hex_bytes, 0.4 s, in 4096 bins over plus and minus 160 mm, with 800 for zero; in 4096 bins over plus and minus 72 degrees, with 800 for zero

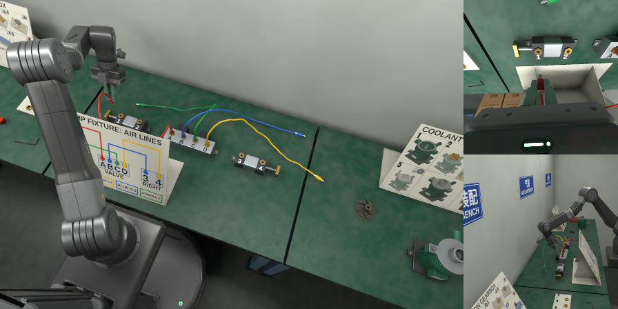R -435 916 676, -11 89 -44, 97 0 -24, 13. Base. Camera 1088, 3 90 43, 100 -3 0

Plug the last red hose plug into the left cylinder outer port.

9AA7E2AC28057777F9FF3800800800
